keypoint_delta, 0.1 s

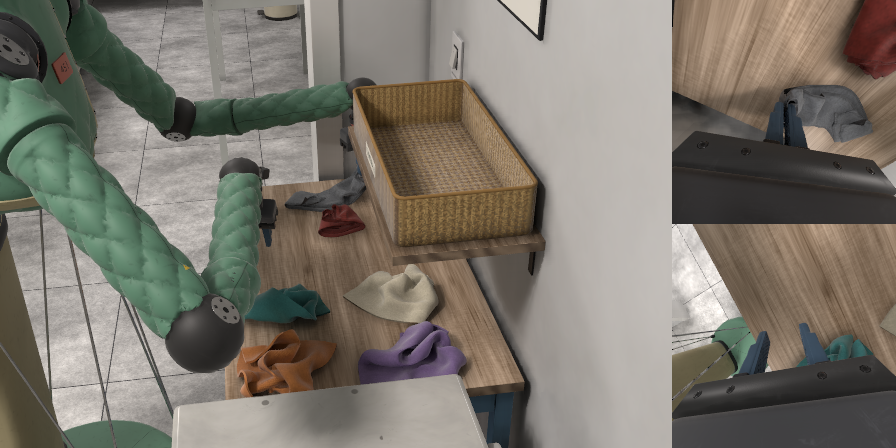R -207 970 1546, 4 93 38, 99 1 -13, 43. L 39 1010 1942, 0 100 0, -90 0 -43, 4. Base. Camera 1871, -2 52 86, 100 3 0

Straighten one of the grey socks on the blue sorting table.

R500500500 L511516504504500501496500499
